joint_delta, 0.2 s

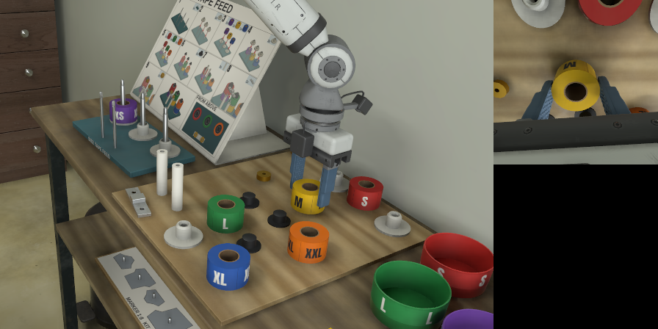R joints 34 60 73 0 47 -38, 608 -366 861, -1 0 -100, 8 -100 0, 57. Torso joints 571. Camera 41 -984 1319, 51 73 -45, 84 -54 7

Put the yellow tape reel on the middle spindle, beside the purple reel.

R490460548500491510492
